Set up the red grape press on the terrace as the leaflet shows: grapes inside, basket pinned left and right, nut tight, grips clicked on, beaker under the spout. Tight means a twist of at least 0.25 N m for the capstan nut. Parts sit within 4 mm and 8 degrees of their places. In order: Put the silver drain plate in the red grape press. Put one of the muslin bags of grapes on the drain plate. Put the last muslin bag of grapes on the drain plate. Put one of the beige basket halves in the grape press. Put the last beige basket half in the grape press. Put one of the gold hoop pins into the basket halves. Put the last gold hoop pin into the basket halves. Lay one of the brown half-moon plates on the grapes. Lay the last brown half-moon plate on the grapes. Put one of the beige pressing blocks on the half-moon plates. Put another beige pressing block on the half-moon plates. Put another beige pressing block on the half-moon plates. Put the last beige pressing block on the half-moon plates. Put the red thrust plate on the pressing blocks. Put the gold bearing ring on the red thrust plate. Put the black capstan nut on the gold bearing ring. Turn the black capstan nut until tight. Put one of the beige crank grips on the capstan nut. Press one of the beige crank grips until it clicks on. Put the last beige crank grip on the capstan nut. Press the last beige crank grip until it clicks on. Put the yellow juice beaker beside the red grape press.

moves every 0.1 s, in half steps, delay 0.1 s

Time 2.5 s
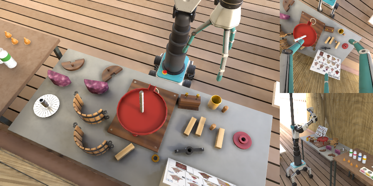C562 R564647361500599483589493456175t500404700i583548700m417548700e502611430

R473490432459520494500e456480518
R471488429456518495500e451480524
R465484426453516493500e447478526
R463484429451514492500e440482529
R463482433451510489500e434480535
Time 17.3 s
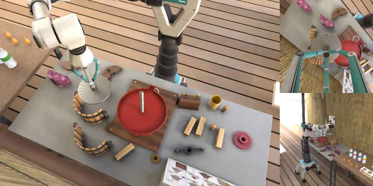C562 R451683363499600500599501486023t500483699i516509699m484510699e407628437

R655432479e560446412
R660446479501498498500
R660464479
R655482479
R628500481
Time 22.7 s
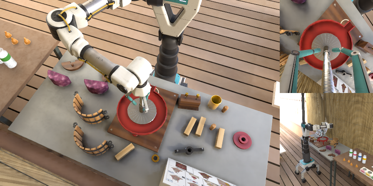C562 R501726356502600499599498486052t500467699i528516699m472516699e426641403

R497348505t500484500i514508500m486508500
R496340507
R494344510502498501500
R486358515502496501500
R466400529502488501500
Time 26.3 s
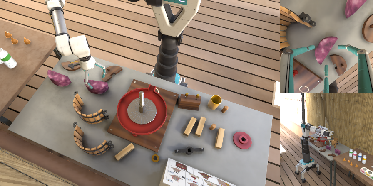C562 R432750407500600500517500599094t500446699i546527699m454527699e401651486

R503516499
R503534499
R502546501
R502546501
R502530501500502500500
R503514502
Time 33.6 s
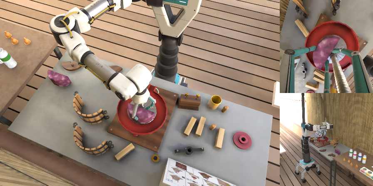C562 R501729349501600500540500592056t500453699i523515698m477516698e428647400

hold
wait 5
R503494502
R502490501
R496488502
R493490503500502500500t500542490i488474492
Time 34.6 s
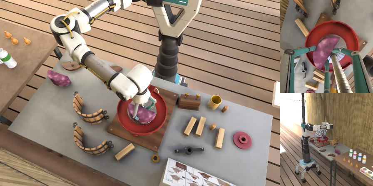C562 R501729349501600500539500592056t500452699i523514698m478516698e429647400

R493496503
R496502502
hold
hold
hold
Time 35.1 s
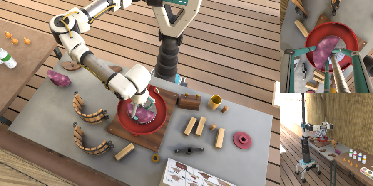C562 R500729349501600500540499592056t500452699i523515698m478516698e428647401

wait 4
R502500501t500522497i492490497m508489497
Rt500499500i500500501m500500501
Ri501500500m499500500
Rt500498500i502500500m498500500
Rt500499500i502500500
Rt500498500i503500500m497500500
Rt500492500i514506500m486505500
Ri523510501m477509501
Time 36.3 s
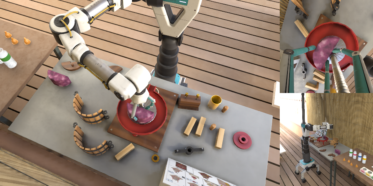C562 R500729349501600500540500592062t500449699i525517698m476518698e428647401

Rt500496501i517508501m482508501
R503496502t500501501i506503501m493503501
Rt500503500m501500500
Rt500504500m502499500
Rt500504500
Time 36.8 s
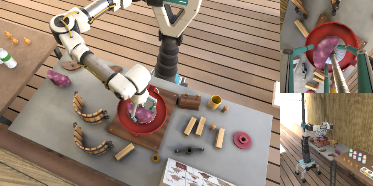C562 R500729349501600500540500592093t500444700i544525700m455526700e428647401

Rt500505500
hold
hold
R501474498t500497500i503502500m497501500
R495450492
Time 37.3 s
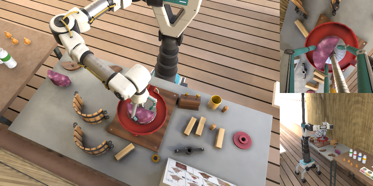C562 R500729349501600500540500592089t500449699i544525700m456526700e428647401

R473436472
R442444453
R405460445
R374478457
R357492493
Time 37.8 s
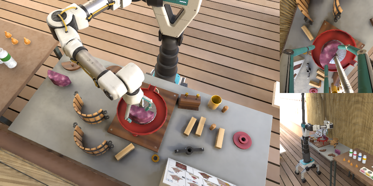C562 R491720342501600500540499592095t500446699i547527700m454526700e426643403

R354500533e425502597
R360510570499498502500e421502616
R370516592
R376522601
R379530604
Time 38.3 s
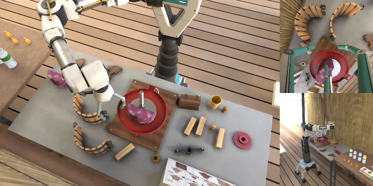C562 R461720349501600500540500592095t500446699i547527700m454526700e411643423

R379532604
R379534604
R379532604e470512643
R379532604e480508638
R380532603501498503500
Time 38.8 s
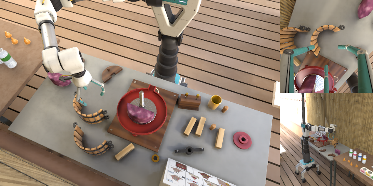C562 R435727371501600499540500592095t500446699i547527700m454526700e401647453

R380532603
R380532603
R379532604
R379532604
R379534604
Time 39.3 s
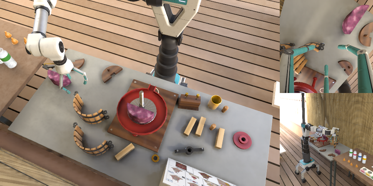C562 R408735392500600499539500592095t500446699i547527700m454526700e400648480

R379532604
R380532603
R386530597
R396532587
R427540563
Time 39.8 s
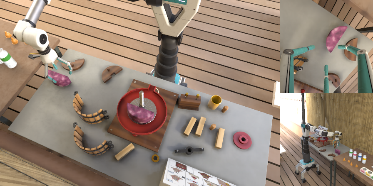C562 R382742414500600500539500592095t500446699i547527700m454526700e404649499

R458544538
R482532517
R496516507
hold
R504498500
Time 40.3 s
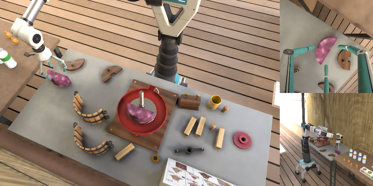C562 R372750422500600500539500592095t500446699i547527700m454526700e405649501

hold
hold
R503496502500498500500
hold
hold
hold
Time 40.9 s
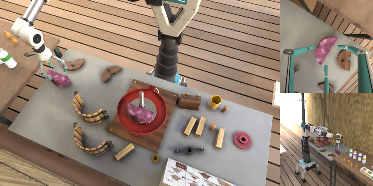C562 R372750422500600500538500592095t500446699i547527700m454526700e405649501

R503514499
R501532498502500501500
R503546499
R503546499
R503532502
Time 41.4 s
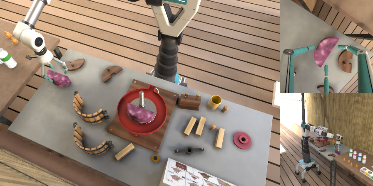C562 R372756422500600501538499593095t500446699i547527700m454526700e404649499

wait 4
R502496501
hold
hold
Rt500506500i495497500m505497500
Rt500511500i490494500m510495500
